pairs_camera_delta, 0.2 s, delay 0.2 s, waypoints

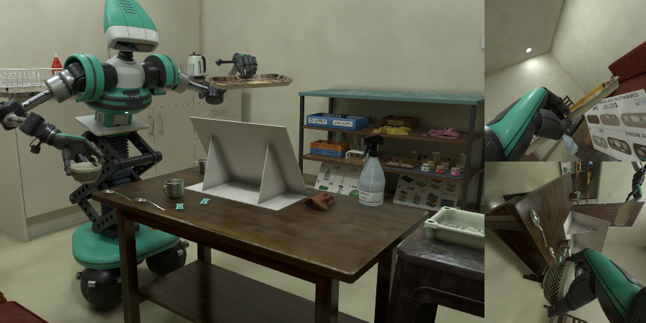R -506 25 1460, 51 78 -37, 73 -15 67, 92, tips 15 -7 124, 21 100 126, 4 99 126, -13 96 122, -28 97 106. L 9 -349 1849, 13 84 -53, -7 54 84, 0, tips 15 -41 123, 22 -55 125, 3 -53 125, -12 -53 120, -27 -51 108. Base. Camera 1092, 0 -98 -22

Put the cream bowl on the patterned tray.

R: position x=+0 y=+0 z=+0 rotation rx=-0.2 ry=+0.8 rz=+0.3 grip=-15 thumb thumb_x=+1 thumb_y=+27 thumb_z=+3 index index_x=-1 index_y=-15 index_z=+3 middle middle_x=+0 middle_y=-6 middle_z=+0 ring ring_x=+0 ring_y=-1 ring_z=+0 little little_x=+0 little_y=+0 little_z=+0 | L: position x=-76 y=-7 z=-60 rotation rx=-0.3 ry=-2.6 rz=-0.9 thumb thumb_x=+1 thumb_y=-23 thumb_z=-11 index index_x=-2 index_y=+20 index_z=-10 middle middle_x=+1 middle_y=+6 middle_z=-4 ring ring_x=+0 ring_y=+5 ring_z=-3 little little_x=+0 little_y=+1 little_z=+1 | base forward=+0 left=+0 turn_left=+0.0
